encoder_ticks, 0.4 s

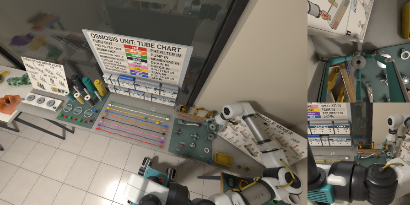R joints 89 56 -86 89 -93 91 68, 567 -286 40, 0 0 -100, -82 57 0, 41, tips 0 -27 199, 22 13 199, -24 14 199. Torso joints 308. Base. Camera 100 15 972, 47 19 -86, 36 -93 -1
3065,2683,1073,3058,989,3078,2820,41,0,-27,199,22,13,199,-24,14,199,308,0,0,2048

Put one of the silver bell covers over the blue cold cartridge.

3125,2634,1099,2997,1013,3154,2808,26,0,-12,195,2,1,192,-4,1,192,308,0,0,2048
